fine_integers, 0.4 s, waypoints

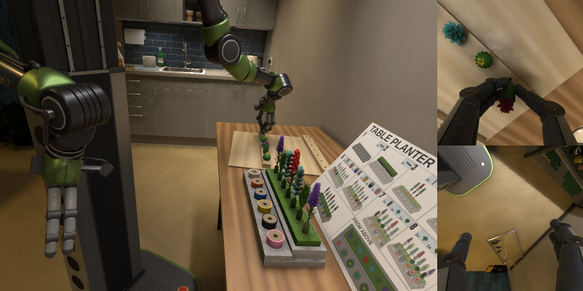R 137 -266 119, 7 -35 -93, 89 -40 22, 126, tips 0 -75 146, 12 74 147, -12 74 147. L 267 663 74, 0 0 -100, -85 52 0, 9, tips 0 14 145, 12 -11 147, -12 -14 147. Base. Camera 542 -451 453, -38 83 -40, 89 44 6
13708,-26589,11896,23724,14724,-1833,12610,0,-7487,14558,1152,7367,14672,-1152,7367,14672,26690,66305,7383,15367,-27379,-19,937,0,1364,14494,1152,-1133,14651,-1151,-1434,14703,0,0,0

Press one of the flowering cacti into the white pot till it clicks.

13709,-26600,11892,23734,14732,-1830,12610,0,-7483,14560,1151,7360,14675,-1151,7360,14675,26687,66244,7801,15367,-27363,6,0,0,-436,13694,1151,274,14048,-1151,373,14000,11,-7,-1
